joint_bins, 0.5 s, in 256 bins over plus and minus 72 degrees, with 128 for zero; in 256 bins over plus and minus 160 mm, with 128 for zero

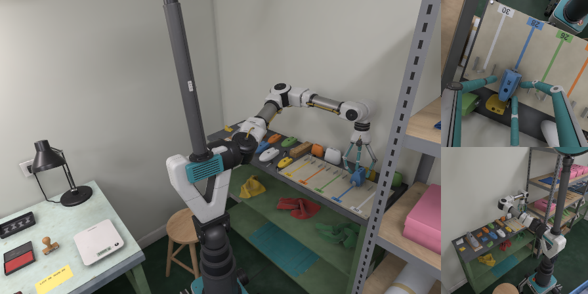R joints 126 56 62 111 71 83 7, -134 -682 53, -9 5 -99, 100 4 -9, 51, tips 0 -52 199, 19 11 199, -19 12 199. Torso joints 238. Base. Camera -764 304 813, 78 -39 -49, -49 -87 -9

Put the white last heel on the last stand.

121 120 125 126 131 140 183 74 128 128 128 128 128 128 128 128 128 128 128 128 128
